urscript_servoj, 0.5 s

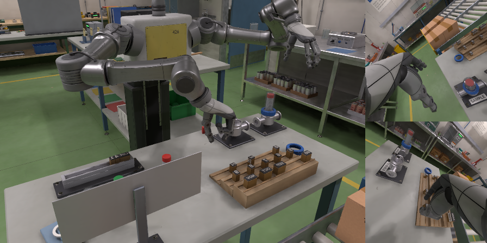R joints 68 57 -59 99 96 -58 -17, 682 -159 117, 0 0 -100, 36 93 0, 13, tips 15 30 134, 16 71 135, 7 47 80, -11 43 71. L joints 51 68 -22 128 65 -99 57, 598 312 272, 0 0 -100, -100 0 0, 104, tips 9 10 133, 25 -112 135, 7 -113 135, -11 -113 131. Torso joints 694. Base. Camera 1262 -680 548, -75 50 -44, 56 83 -1
servoj([1.1877, 0.9970, -1.0375, 1.7348, 1.6739, -1.0166, -0.2932]) # right
rq_move(224) # right
set_thumb([0.015, 0.030, 0.134]) # right
set_index([0.016, 0.071, 0.135]) # right
set_middle([0.007, 0.047, 0.080]) # right
set_ring([-0.011, 0.043, 0.071]) # right
servoj([0.8913, 1.1782, -0.3850, 2.2283, 1.1341, -1.7265, 0.9954]) # left
rq_move(0) # left
set_thumb([0.009, 0.010, 0.133]) # left
set_index([0.025, -0.112, 0.135]) # left
set_middle([0.007, -0.113, 0.135]) # left
set_ring([-0.011, -0.113, 0.131]) # left
set_torso([0.694])
set_base([0.000, 0.000, 0.0000])

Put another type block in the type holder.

servoj([1.3007, 0.6722, -1.0077, 1.2911, 1.8317, -1.2215, -0.7823]) # right
set_thumb([0.016, 0.031, 0.134]) # right
set_middle([0.006, 0.047, 0.080]) # right
set_ring([-0.011, 0.044, 0.070]) # right
servoj([0.8890, 1.1788, -0.3836, 2.2300, 1.1346, -1.7252, 0.9963]) # left
set_base([0.000, 0.000, 0.0003])
